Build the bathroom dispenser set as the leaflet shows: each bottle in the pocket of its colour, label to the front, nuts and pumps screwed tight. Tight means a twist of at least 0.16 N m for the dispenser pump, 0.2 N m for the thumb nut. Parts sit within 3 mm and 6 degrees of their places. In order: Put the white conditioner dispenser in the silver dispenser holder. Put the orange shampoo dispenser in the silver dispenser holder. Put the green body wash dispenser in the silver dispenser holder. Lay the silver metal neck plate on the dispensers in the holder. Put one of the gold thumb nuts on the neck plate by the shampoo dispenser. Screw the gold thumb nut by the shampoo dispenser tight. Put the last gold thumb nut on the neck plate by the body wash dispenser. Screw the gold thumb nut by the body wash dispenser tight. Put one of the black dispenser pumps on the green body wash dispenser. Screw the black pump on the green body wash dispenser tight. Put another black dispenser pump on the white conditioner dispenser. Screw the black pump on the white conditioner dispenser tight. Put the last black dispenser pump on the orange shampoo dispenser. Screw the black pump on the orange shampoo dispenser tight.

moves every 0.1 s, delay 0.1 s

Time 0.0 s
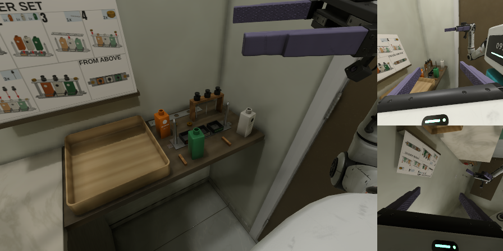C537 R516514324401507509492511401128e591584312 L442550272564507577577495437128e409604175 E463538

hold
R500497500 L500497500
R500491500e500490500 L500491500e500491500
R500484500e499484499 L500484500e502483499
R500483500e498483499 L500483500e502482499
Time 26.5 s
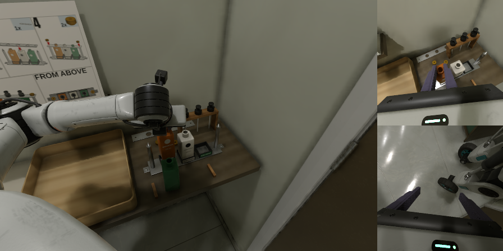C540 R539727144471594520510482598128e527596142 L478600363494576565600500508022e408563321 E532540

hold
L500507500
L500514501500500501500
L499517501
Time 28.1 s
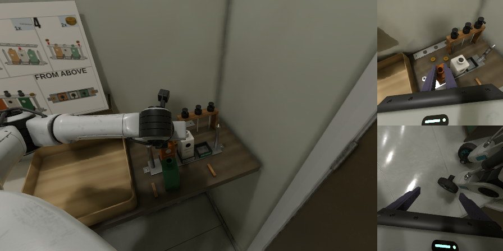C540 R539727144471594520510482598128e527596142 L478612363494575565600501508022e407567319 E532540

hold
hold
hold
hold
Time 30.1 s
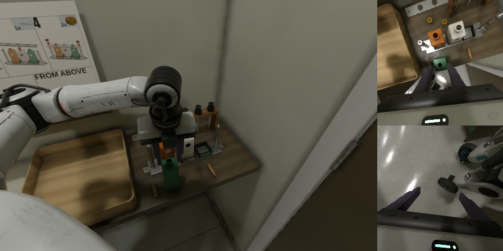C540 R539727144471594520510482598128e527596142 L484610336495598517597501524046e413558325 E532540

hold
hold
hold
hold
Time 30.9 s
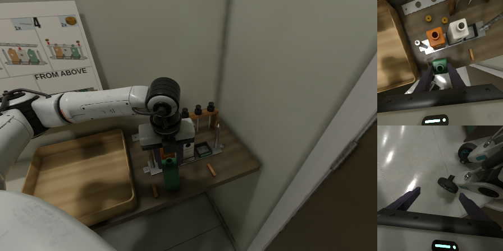C540 R539727145471594520510482598128e527596142 L484616338496598517597500524065e412560324 E532540

L498534504
L501537506500500498500
L501503504499500499500
L497480501501500500503
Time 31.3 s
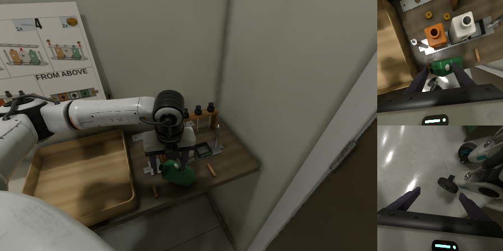C540 R539726143471594520510483598128e527596140 L482621338490599514597506524076e414561323 E532540

hold
hold
hold
hold
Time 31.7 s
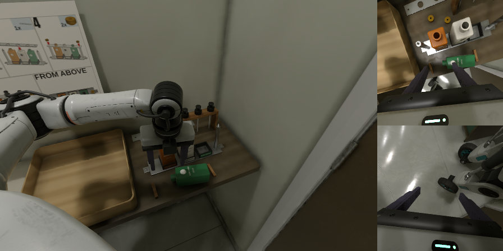C540 R539726144471594520510483598128e527596141 L482618338491598516597505524079e413561324 E532540

hold
hold
hold
hold
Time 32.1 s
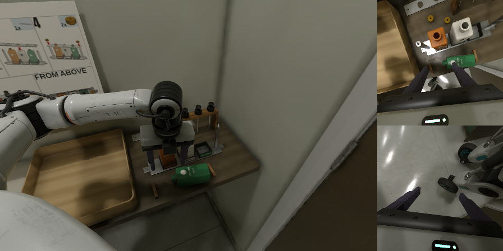C540 R539727144471594520510482598128e527596142 L482618338492598516597505524079e413561324 E532540

hold
hold
L506508504501509500497
L512515507502520500500
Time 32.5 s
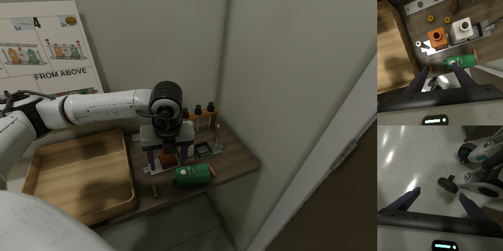C540 R539727144471594520510482598128e527596142 L483620339492598517598504518079e413561324 E532540

L512515507503532499500
L509510505504541497500
L508507503505544496500
L508506502504545496500
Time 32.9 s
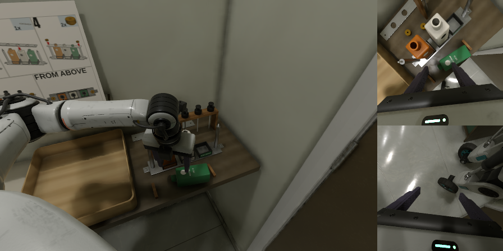C540 R539727144471594520510482598128e527596142 L487625341507597523593502462076e408561321 E532540

L508506502503545496500
L508506501503543495500e480489489
L508507500502540495500e485490492
L507507499501537496500
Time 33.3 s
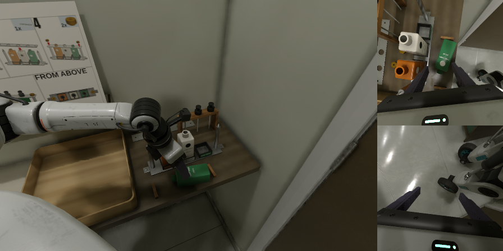C540 R539727144471594520510482598128e528596142 L491628342526595516550500414076e400557317 E532540

L505506499501528497500
L503505500500519497500
L502503500500510498500
hold
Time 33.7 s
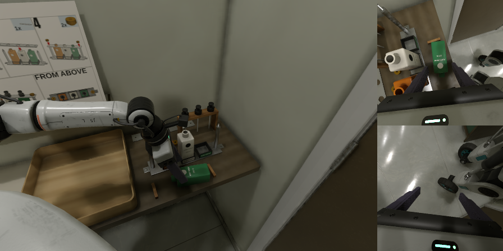C540 R539727144471594520510482598128e527596142 L492630342534594507521500402076e398557316 E532540

L500500499
hold
hold
hold
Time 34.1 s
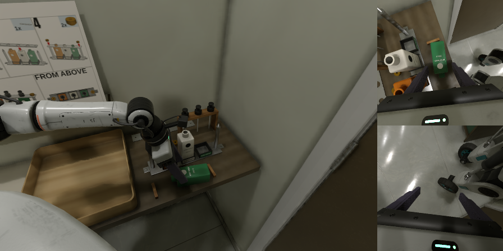C540 R539727144471594520510482598128e527596142 L492630341534594507521500402076e398557316 E532540

hold
L504511500
L507521501500500501500
L508523502
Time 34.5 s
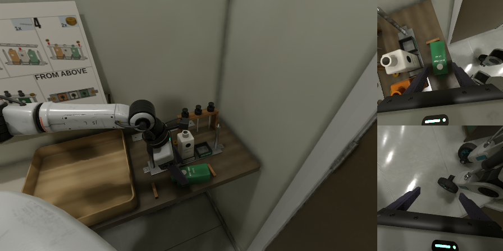C540 R539727144471594520510482598128e527596142 L494635342533594507521500402076e400559317 E532540

L507519502
L505515501
L504511501
L502506500
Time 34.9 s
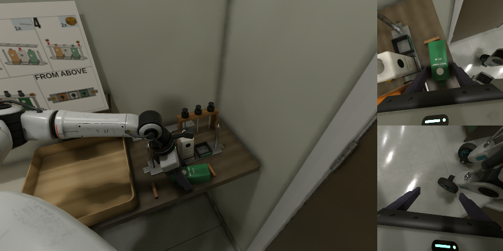C540 R539727144471594520510482598128e527596142 L496642342533594507521500402076e403562318 E532540

hold
L500500500
hold
hold
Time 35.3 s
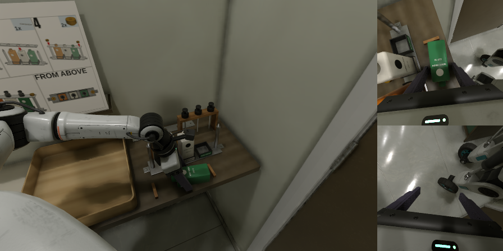C540 R539727144471594520510482598128e527596142 L497642342533594507521500402076e403563318 E532540

L500500500500500500460
L500500500500500500460
L500500500500500500460
L500500500500500500460
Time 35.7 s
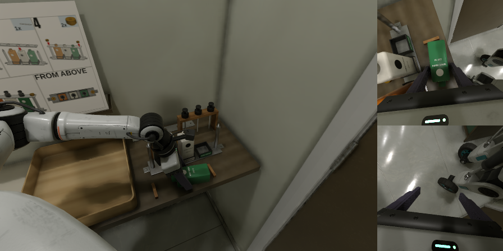C540 R539727144471594520510482598128e527596142 L497642342533594507521500402049e403563318 E532540

L500500500500500500460
L500500500500500500490
L501495500500500500490
L502485499500502501490
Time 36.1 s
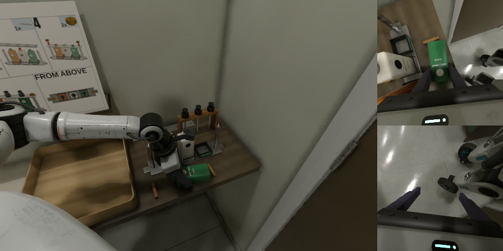C540 R539727144471594520510482598128e527596142 L497641342533594507521500402049e403563318 E532540

L507478498499505505500
L514476495498509511500
L519477494498513516500
L520478495499516519500
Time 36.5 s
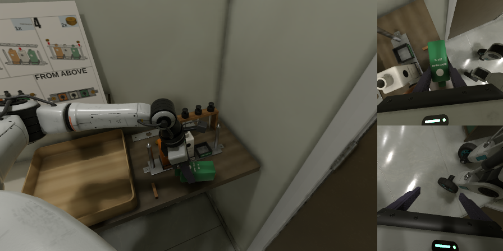C540 R539727144471594520510483598128e527596142 L502631340519598501508500400049e415562325 E532540

L519480497501518521500
L519481499502519522500
L518482501504520522500
L517482504505520521500e564476504
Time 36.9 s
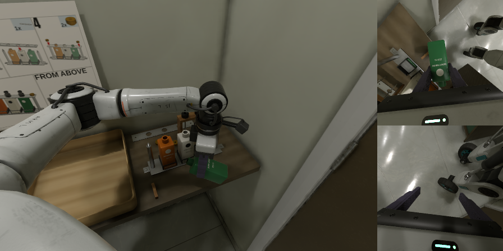C540 R539727144471594520510483598128e527596142 L510623340487599503479500402049e444558332 E532540

L516482508507519521500e561466499
L515482512509519520500e556460494
L513483516510519519500e551462489
L511483520511519518500e544464484
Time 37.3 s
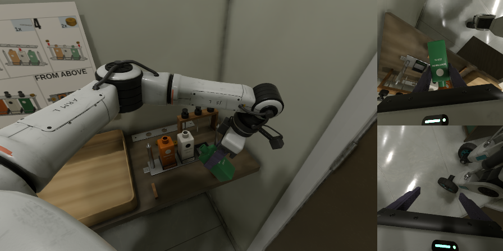C540 R539727144471594520510482598128e528597142 L517616345460589522451499413049e470543330 E532540

L507485525512519516500e537473484
L503488528513518515500
L500490530514518514500
L497493531515518514500
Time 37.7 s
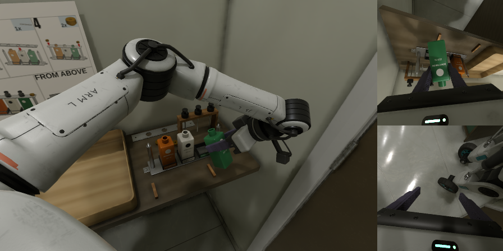C540 R539727144471594520510483598128e527596142 L519609357450570551429500430049e482535324 E532540

L494496532515518512500
L491498532516517511500
L489501531515516509500e493507505
L489505527513514507500
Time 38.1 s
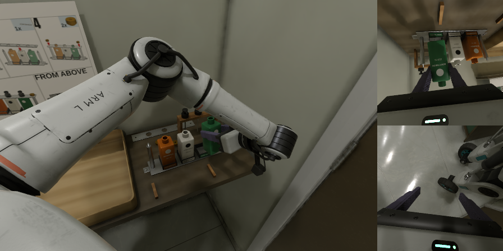C540 R539727144471594520510482598128e527596142 L515609371457546577413500451049e482536324 E532540

L489507522510510505500
L492508515507507504500
L496507509504504502500
hold
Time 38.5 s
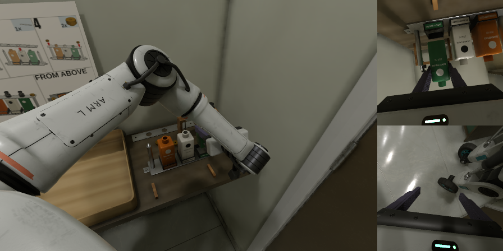C540 R539727144471594520510482598128e528596142 L511612379464534587408499462049e480539325 E532540

hold
L500500499500500500500
hold
L500500500
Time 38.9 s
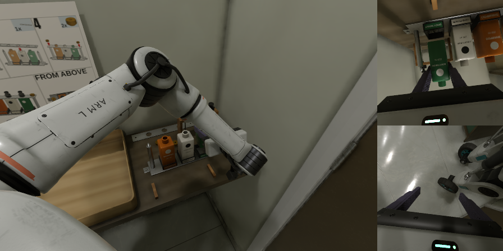C540 R539727144471594520510482598128e528596142 L511612379464534587408499462049e480539325 E532540

hold
hold
L500507500
L500514499
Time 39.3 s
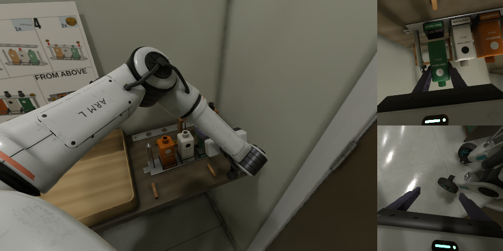C540 R539727144471594520510482598128e528596142 L511613379464534587408499462049e480540325 E532540

L500517499
L500517500
L500516500
L500514500
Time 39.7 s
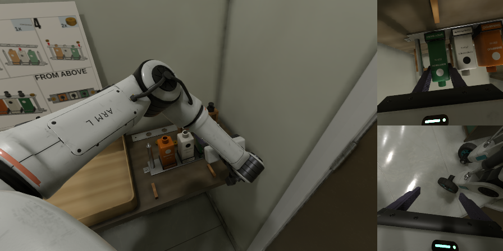C540 R539727144471594520510482598128e528596142 L511621379464534587408499462049e482545324 E532540

L500512500
L500509500
L500505499
hold
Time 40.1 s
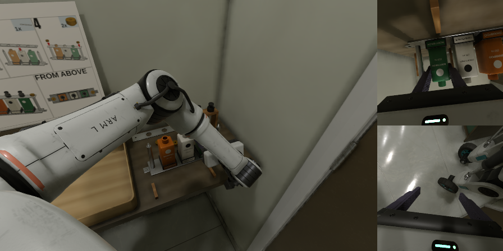C540 R539727144471594520510482598128e528596142 L511624379464534587408500462049e483548324 E532540

hold
hold
hold
L500501500500500500510
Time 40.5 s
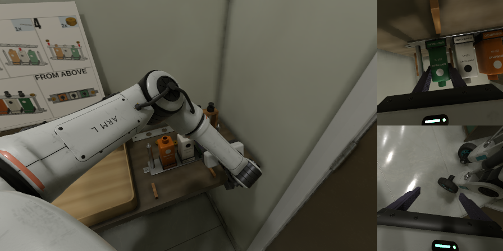C540 R539727144471594520510482598128e528596142 L511624379464534587408500462049e483548324 E532540

hold
hold
hold
hold
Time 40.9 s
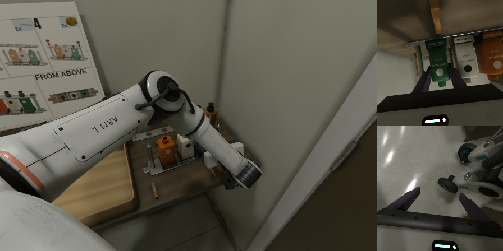C540 R539727144471594520510482598128e528596142 L511625378464534587408500462059e483548324 E532540

hold
L500494500
L500484500
L500472501
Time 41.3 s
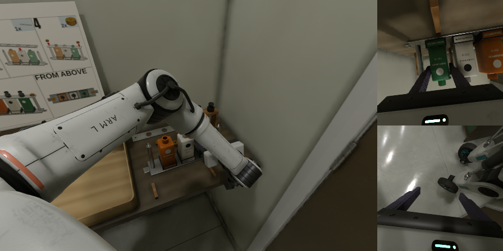C540 R539727144471594520510482598128e528596142 L511621378464534587408500462059e482546324 E532540

L499463500499500499500
L493459500497500498500
L482458499493500498500
L469467501490499497500
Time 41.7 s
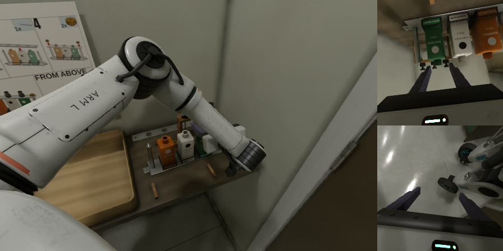C540 R539727144471594520510482598128e527596142 L507604378466539585407500463059e472530328 E532540

L457482505487499495500
L451499509485499494500e429487510
L451511512483499493500e422510508
L454520517482499493500e427519502
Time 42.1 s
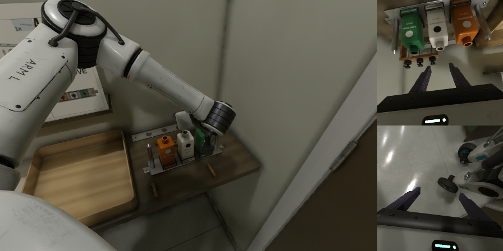C540 R539727144471594520510482598128e528596142 L488602381470561573408500462059e442525332 E532540

L458527521482500493500
L463531523482500493500
L468533524481500492500
L472536526482500492500
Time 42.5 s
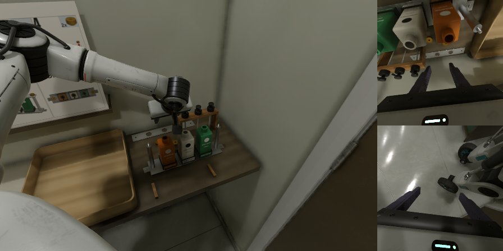C540 R539727144471594520510482598128e527596142 L471615391478582553408500462059e421531329 E532540

L475537527484500493500
L479538527486500495500
L484538527489500495500
L489534522492500496500
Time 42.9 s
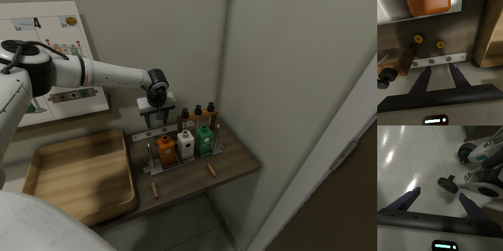C540 R539727144471594520510482598128e527596142 L461632403486593533408500461059e423539330 E532540

L494525513495500498500
L499515506498501499500
L500506502
hold
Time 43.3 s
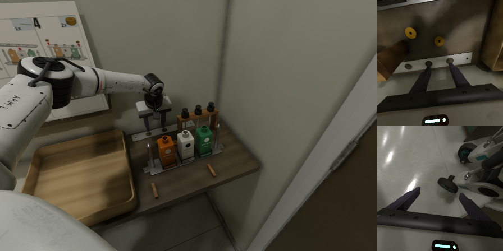C540 R539727144471594520510482598128e527596142 L459639407488595528408500461059e427545332 E532540

hold
hold
hold
hold
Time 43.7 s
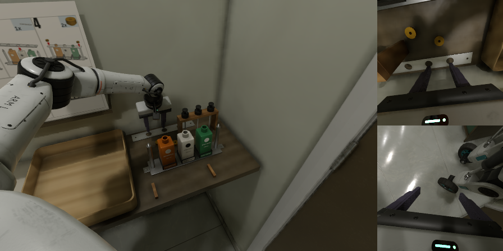C540 R539727144471594520510482598128e527596142 L459639407488595529408500462059e427545332 E532540

hold
L501506500500500500505
L501511500
L501512500
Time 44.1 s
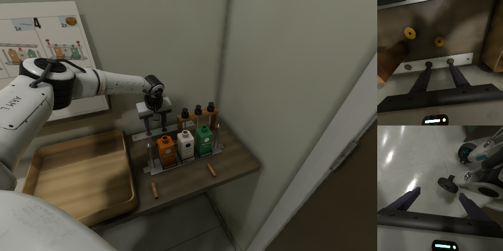C540 R539727144471594520510482598128e527596142 L459641407488595529408500461064e428546332 E532540

L501510500
hold
L500502500
hold
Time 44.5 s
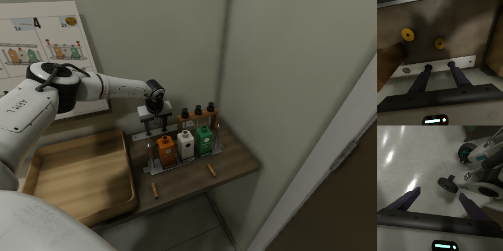C540 R539727144471594520510482598128e527596142 L460644407488595529408500462064e429547332 E532540

hold
hold
L500500500500500500474
hold
